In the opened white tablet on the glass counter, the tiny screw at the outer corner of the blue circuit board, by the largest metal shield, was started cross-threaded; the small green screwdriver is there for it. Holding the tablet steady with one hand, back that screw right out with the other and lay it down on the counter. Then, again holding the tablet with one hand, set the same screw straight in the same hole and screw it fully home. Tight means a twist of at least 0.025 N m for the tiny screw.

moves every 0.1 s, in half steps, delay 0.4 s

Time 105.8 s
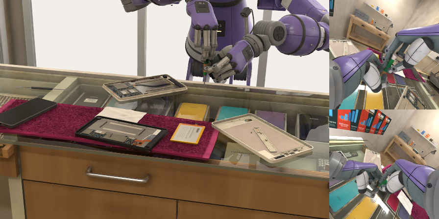C523 R529603577501600495515495401003t515537625i524556626m506554626r490542559e478580658 L527613577411545503503500600001t518465607i518441609m507457574r490460566e629605647

Lt501493497i501508496m500500497r500500497
Lm500500497r500500497
Lm500500497
Lm500500497r500500497
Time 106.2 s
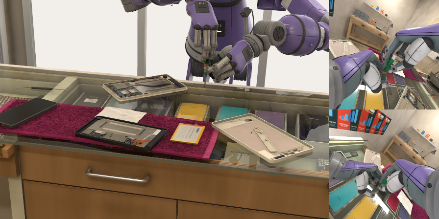C523 R529603577501600495515495401003t516537625i524556626m506554626r490542559e478580658 L527613577411545503503500600000t518465606i519443608m507457572r490460564e629605647

hold
Rt500505499m500498499 Lm500500497r500499497
Rt500502500i500499500m500499500
Rt500499500i500501500m500501500 Lm500500497r500499498
Rt500499500i500502500m500502500
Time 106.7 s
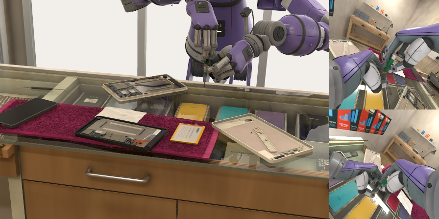C523 R529603577501600495515495401003t516537625i524556626m506554626r490542559e478580658 L527613577411545503503500600000t518465606i518443608m507457567r490460560e629605647

Rt500498500i500502500m500502500
Rt500498500i500503500m500503500 Lm500499499r500499499
Rt500494500i500506500m500508500r500500501
Rt500490499i499510499m500513499r500499504
Rt499487499i499513499m500515499r500499505
Rt499491500r500499505
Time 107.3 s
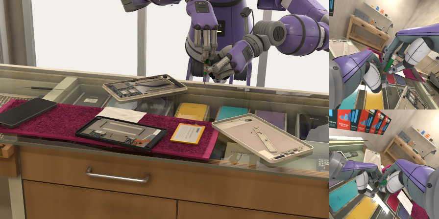C523 R529603577501600495515495401007t516535625i524558626m506556626r490542559e478580658 L527613577411545503503500600000t518465606i518443608m507457564r490459557e629605647

Ri500505500m500505500
Rt500499500
Rr500500501
hold
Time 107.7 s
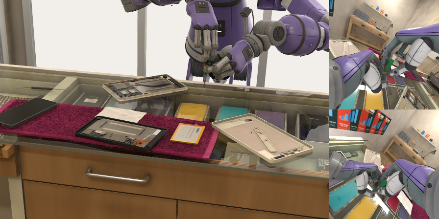C523 R529603577501600495515495401027t516526624i524567625m506568625r490541562e478580658 L527613577411545503503500600000t518465606i518443608m507456563r490458556e629605647

R500496500
R500486500
R500474500
R500462500
R498458500500502500500
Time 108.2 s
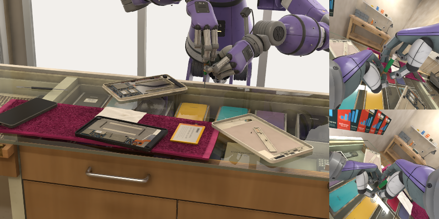C523 R529603577501600495515495401036t515521624i524572625m506573625r490541566e478580658 L527613577411545503503500600000t518465606i518443608m507456563r490458556e629605647

R494460502500508500500
R486468506500514500500e496472502
R468476514500524500500 L498496498494506498500
R450484523500530500500 L496494496488512494500
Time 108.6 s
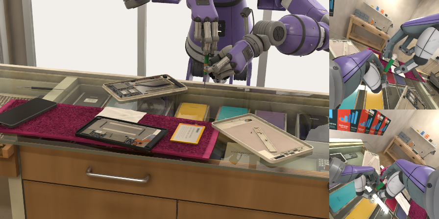C523 R528597577501600495514495401036t515521624i524572625m506573625r490541566e479578658 L527613577411545503503500600000t518465606i518443608m507456563r490458556e629605647

R440496525500532500500 L494498492480516490500
R438504525500532500500 L494502490476520488500
R440512525500532500500 L494506488474522486500
R442514525502532500500 L494504488474522488500
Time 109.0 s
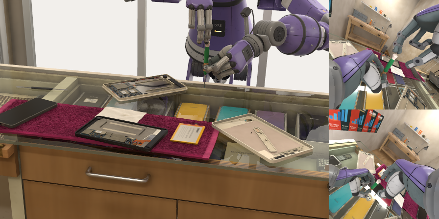C523 R524591579500600494501494400036t515521624i524572625m506573625r490541566e478572659 L526612577412546504506503600000t518465606i518443608m507456563r490458556e629604646

R442516525502532502500 L494506490474524488500
R440518525500532502500 L494508492474524486500
R440522525500532500500 L494510492474524486500
R440522525500532500500e470510518 L492508492474524486500
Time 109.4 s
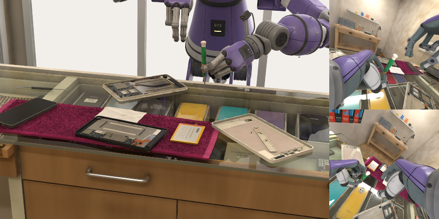C523 R511592584499600494478494403036t515521624i524572625m506573625r490541566e469574662 L525613575417555508521518596000t518465606i518443608m507456563r490458556e627601644

R444522525500532500500e474506516 L494508492474522486500
R444524525502534500500e476508516 L494508492472522486500
R444528525502532500500e478512514 L494512494474524486500
R444526523500532502500 L494508492474524488500
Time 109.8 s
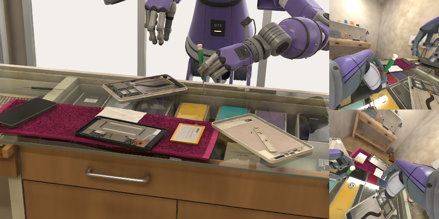C523 R499596589498600494456494410036t515521624i524572625m506573625r490541566e463577665 L524615574424564511539532586000t518465606i518443608m507456563r490458556e622602643

R446528523500532502500 L494510492474522488500
R448528523500532500500 L494510494474522486500
R446532523500532500500 L494508494474524486500
R446534523502532500500e480502516 L494508494474524486500
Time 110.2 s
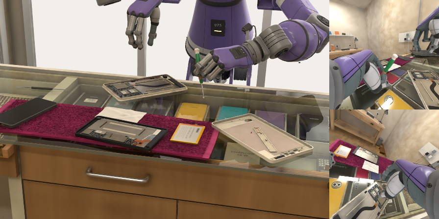C523 R486601595496600495436494423036t515521624i524572625m506573625r490541566e457579669 L523617572432573510556543571000t518465606i518443608m507456563r490458556e616604642

R448536521502532500500e480492516 L494510494474522486500
R450536521500532502500e482492516 L494510494474522486500
R454542519500532502500e486498514 L494510494474524486500
R460546517500532500500e490498510 L494510494474524486500
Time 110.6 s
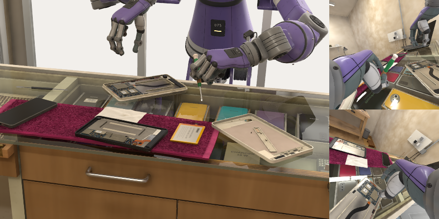C523 R475607599495600496420494440036t515521624i524572625m506573625r490541566e453583673 L522619571440580506571549551000t518465606i518443608m507456563r490458556e609603640

R470546512500528500500e494500506 L494512496474524486500
R484534506500520500500e500502500 L494510496474522486500
R494520502500510500500 L494512496472522486500
L496512496474524486500
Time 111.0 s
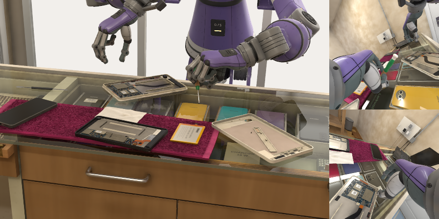C523 R465616604494600497408493460036t515521624i524572625m506573625r490541566e449581676 L521622569449586500582549529000t518465606i518443608m507456563r490458556e602600638

L496512498474524486500
L494510498474522486500
L496512498474522486500
L496512498474524486500
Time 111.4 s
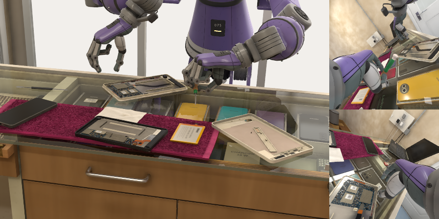C523 R462622605494600498404493472036t515521624i524572625m506573625r490541566e448582676 L520625568456589490590544505000t518465606i518443608m507456563r490458556e595596637

L496514498476524486500
L496512498474522486500
L496512500474522486500e460474507
L500516500476522488500
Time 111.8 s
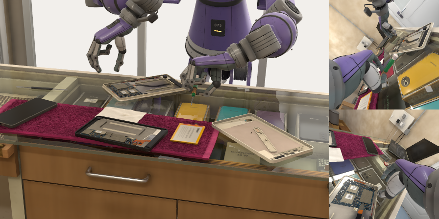C523 R462622605494600498404493472036t515521624i524572625m506573625r490541566e448582676 L520627567463591480592534482000t518465606i518443608m507456563r490458556e587591637

L496510502480520490500
L500510500484514490500e490498502
L500504500e490494502
L500502500498502498500e496498502
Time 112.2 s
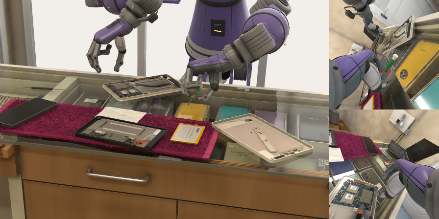C523 R462622605494600498404493472036t515521624i524572625m506573625r490541566e448582676 L519630566467589469590520462000t518465606i518443608m507456563r490458556e579586637

Le498498500
hold
hold
hold
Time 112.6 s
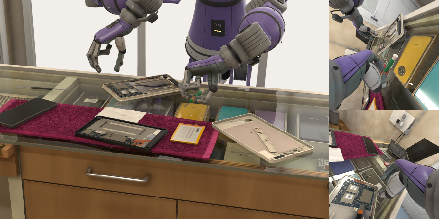C523 R462622605494600498404493472036t515521624i524572625m506573625r490541566e448582676 L519631566468587463587512453000t518465606i518443608m507456563r490458556e576584638

Rt500496501i499505502m500496498
Rt500486502i497516503m499483487
Rt500475501i495523501m499475471
Rt500474499i493524498m500476456
Rt500479497i494518496
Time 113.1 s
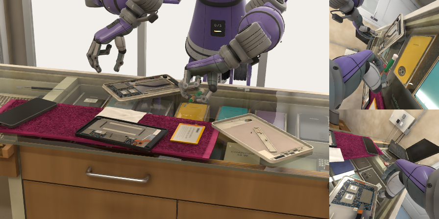C523 R462622605494600498404493472036t515521624i524572625m506573625r490541566e448582676 L519631566468588463587512453000t518465606i518443608m507456563r490458556e575584638

Ri496511497m501496482
Rm501499494
Rm500500495
hold
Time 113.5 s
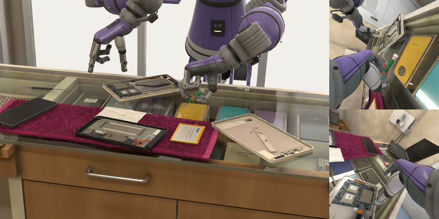C523 R462622605494600498404493472061t515496625i518598626m505545588r490541566e448582676 L519631566468588463587512453000t518465606i518443608m507456563r490458556e575584638

hold
hold
hold
hold
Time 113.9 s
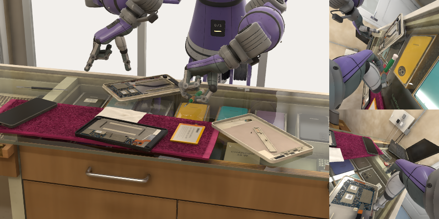C523 R462622605494600498404493472071t515488623i515604624m506543575r490541566e448582676 L519631566468588463587512453000t518465606i518443608m507456563r490458556e575584638

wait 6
Rt500505501i500499500 L500508502
Rt500512501i500493501 L500518502
Rt500515501i500488501 L500522502
Rt500513497i500491500 L502518500
Rt500512491 L502514502
Rt501513483i500493491 L500508502
Ri500490485 L498506502
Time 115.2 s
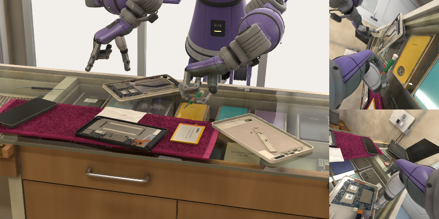C523 R462622605494600498404493472064t515493624i515600626m506543574r490541566e448582676 L519633566468588463587512453000t518465606i518443608m507456563r490458556e575585638

Rt501510490i501489483 Lt501495498i501506497r500499500
Rt501511496i501491489 Lt500498499i500502499r500499500
Rt501511499i501490496 L500502500500500502500t500501500i500499500r500501500
Rt501511500i501490499 Lt500502500r500501500
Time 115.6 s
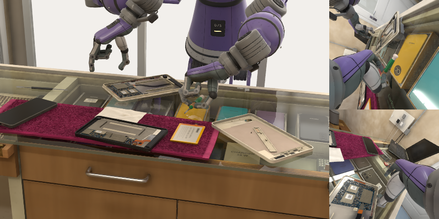C523 R462622605494600498404493472040t516511616i515589625m506543574r490541566e448582676 L519636567468588464587512453000t518465606i518443608m507456563r490458556e576587638

Rt501506500i502488500 Lt501503501i500498500
Ri501492500 Lt501503501i500498500
Rt500502500 Lt500506501i499493500m500500502r500500502
Rt499499500i500499499 Lt500508501i499492499m500501506r500501505
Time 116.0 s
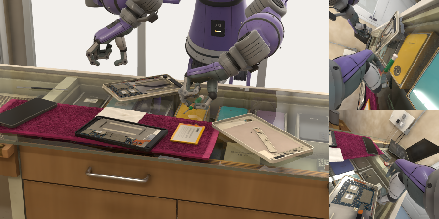C523 R462622605494600498404493472020t517524606i516574608m506543574r490541566e448582676 L519636567468587464587512452001t517465606i518443608m507456563r490457556e576587638

R500500500t499497499i500496498m500501499r500500499 Lt500510502m500502507r500501506
Rt500500499i500497500m500501500r500500501 Lt500509502m499501507r500501506
Rt500504500 Lm499500506r500501505
Rt501504501r500500501 Lr500501504
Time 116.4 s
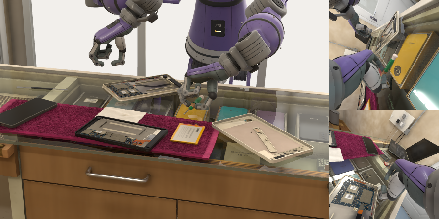C523 R462622605494600498404493472008t518530606i518564608m506543574r490541566e448582676 L519636567468587463587512452005t517468605i518439608m507456563r490458556e576587638

Rt501500500i500499499 Lt501503500
Rt501501499i501496498m500500499r500500498 Lt502502500
Rt500499500i500499500m500500501r500499500 Lt502501500
Rt500502499i501498499m501500500r500500499 L502502500500500500500t502500500
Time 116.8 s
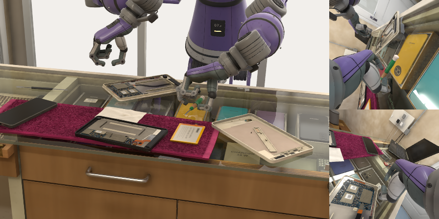C523 R462622605494600498404493472007t517530606i518561608m506544573r490541566e448582676 L519636567468587463587512452016t516476606i517433607m506457572r490459563e576587638

Rt499501501i499501501m500500501r500500501 L502500500t502499500
Rm500500501 L500492500t502499501e510496496
L500482498t502499501e512488496
Ri500501500 L500470496500500500500t500498501e502480498
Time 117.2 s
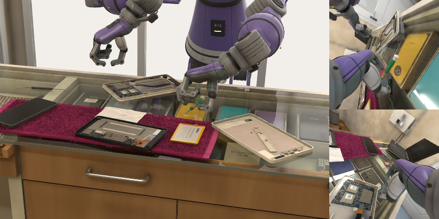C523 R462622605494600498404493472005t518532606i518559607m506543573r490540566e448582676 L519636567468587463587512452017t516477605i517433607m506457574r490460566e576587638

L502466496t499497500e508478496
L500474498
hold
hold
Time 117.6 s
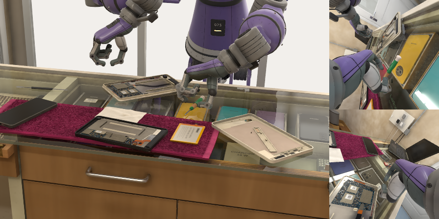C523 R462622605494600498404493472004t517533607i518560608m506543574r490540566e448582676 L519634567468587463587512452016t519476606i517433607m506457574r490460566e577586638

L500500500
hold
hold
Rt500503499i500497500 L498500502500494504500t500501500
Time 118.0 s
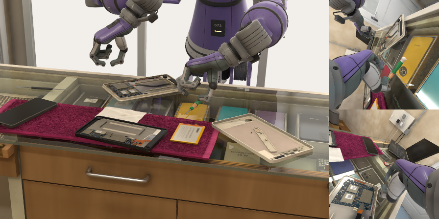C523 R462622605494600498404493472004t517533607i518561608m506543574r490540566e448582676 L519630566468587463587512452013t517473606i517433607m506457574r490460566e578583637

Rt500502499i500498499 L496498506502488508500e590500485
Rt500501500i500499500 L496492510502480514500
Rt500499500i500499500 L490488514502474520500e592516495
Rt501502499i501497499m500500498r500500498 L486488518502470524500
Rt500499500i500499500m500501500r501500500 L486490516504470524500
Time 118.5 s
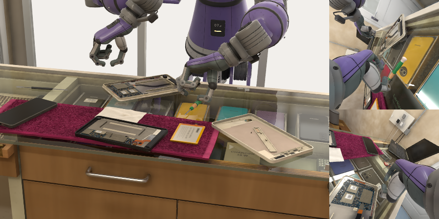C523 R462622605494600498404493472004t517533607i518560608m506543574r490540566e448582676 L519630566468587463588513454013t517473606i517433607m506457574r490460566e582583636

Rt501500500m500500501 L488492516504470524500
Rt500502499i500498499m500500499r500500499 L488490518502470524500
Rt500500501i500500501m500500501r499500500 L488490518502472522500
Rt500502499i500498499m500500499r500500499 L486490518504472522500
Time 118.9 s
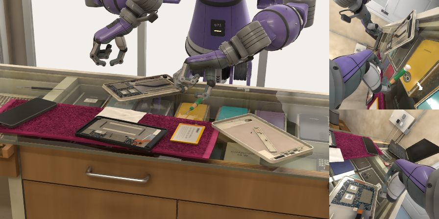C523 R462622605494600498404493472001t517535606i518558608m506543574r490540566e448582676 L517628569464584458592524470014t517474606i517433607m506457574r490460566e601585635

Rt500503499i500497499m500500497r500500497 L484492518504470524500
Rt500499500i500499500m500500501r500500501 L484490520504470524500t500502500i500498500
Rt500501500i500498500m500500501r500500501 L486490520504472522500t499507501i499492500
Rt500499501i500502501r500500503 L488490518502470522500t498513504i498487504e480450498
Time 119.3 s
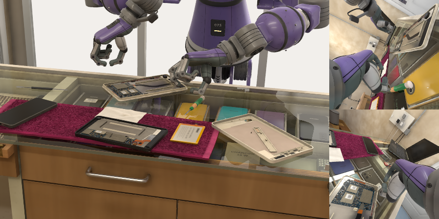C523 R462622605494600498404493472000t518536606i519557607m506543573r490540565e448582676 L514625572461579452591540491014t517474606i517433607m506457574r490460566e611585636

Rm500500501r500500501 L488492518502468522500t497515511i498483512e476466498
L488494518504470522500t499515515i499485516e476480498
L488492518504470522500t500509512e478490498
L488494520502470522500t500504506i500497505
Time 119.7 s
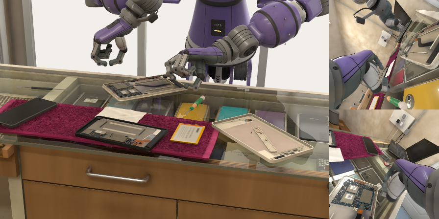C523 R462622605494600498404493472000t518536606i519556607m506543573r490540565e448582676 L511623576459574446583554511018t517476606i517430607m506457574r490460566e612574636

L486494520502470520500
L482494522502472520500e496564496
L484494524504472522500t500501501e514624502
L494496518504468522500e506626506
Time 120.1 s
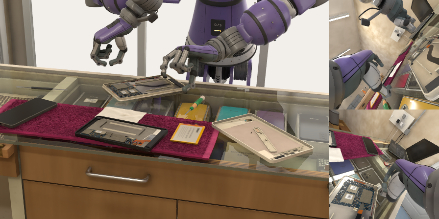C523 R462622605494600498404493472000t518536606i519557608m506543574r490540566e448582676 L509621579460568439568567530046t515494621i515411623m506457574r490460566e607569636

L494494516502468522500e480580506
L486494520502470522500e460548505
L486494520502470522500e454546509
L486498520502470522500e452558513
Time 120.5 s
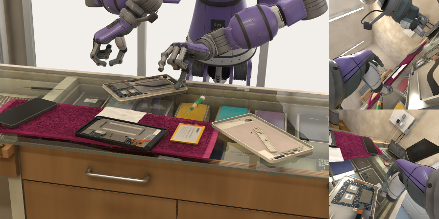C523 R462622605494600498404493472000t518536606i519557608m506543574r490540566e448582676 L505620584463564433550574544046t515494623i515411624m506457574r490460566e606582635

L486500520502470522500e448564519
L486502520504470522500e444566523
R500502500 L486502518502470522500e440560529
R500508500 L484506518502468522500e436560535
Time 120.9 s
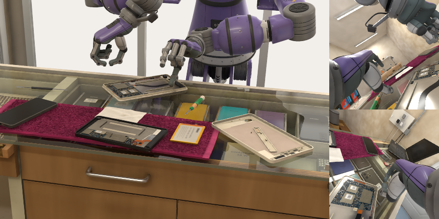C523 R462622605494600498404493472000t518536606i519557608m506543574r490540566e448582676 L504619588469561427527579555047t515496624i515411624m506457574r490460566e600595637

R500510500 L484504514502468522500e433552537
R498516502 L484510514504470522500e433540537
R498516502 L484510512504470522500
R500516500 L482510510502470522500
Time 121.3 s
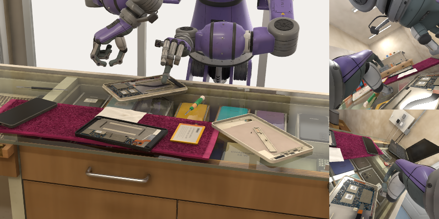C523 R462622605494600498404493472000t518536606i519557608m506543574r490540566e448582676 L501619592476559423501580560047t515496624i515411624m506457574r490460566e589608641

R500518500 L484512508502474518500
R500518500 L488510508502480514500
R500518500 L494512504502486508500
R500516500 L498514502
